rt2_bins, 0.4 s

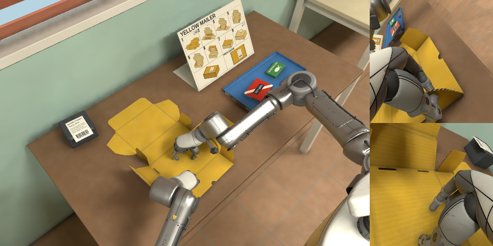R 658 11 799, 1 0 -100, 71 71 1, 28, tips 14 20 134, 16 81 135, 7 47 80, -11 43 72. L 533 133 843, 18 0 -98, 0 100 0, 0, tips 18 -43 123, 19 -58 125, 7 -47 80, -11 -43 72. Base. Camera 187 486 1901, 43 -43 -79, -71 -70 0

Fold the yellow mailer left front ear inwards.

0 128 128 128 128 128 128 180 128 128 128 128 128 128 128 128 128 128 128 128 166 124 137 128 128 128 255 129 118 124 130 137 123 128 128 124 128 128 124 128 128 128
